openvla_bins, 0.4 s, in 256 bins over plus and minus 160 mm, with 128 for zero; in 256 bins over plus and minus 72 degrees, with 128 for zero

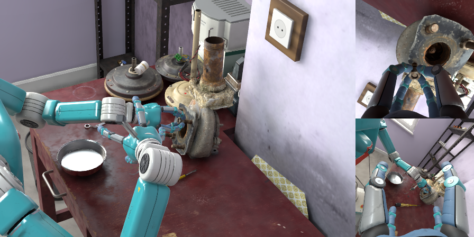R -105 27 1371, -33 -32 89, 93 3 36, 126, tips 0 -73 123, 72 0 123, 0 72 123, -72 0 123. L 6 7 1792, 90 13 41, -40 65 65, 16, tips 0 14 122, 15 0 123, 0 -15 123, -15 0 123. Camera 1227, 5 -80 -60

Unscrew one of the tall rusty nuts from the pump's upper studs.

128 128 128 128 128 128 255 128 128 128 128 128 128 128 128 128 128 128 128 128 128 128 88 122 109 40 128 138 132 143 128 135 128 112 136 114 128 135
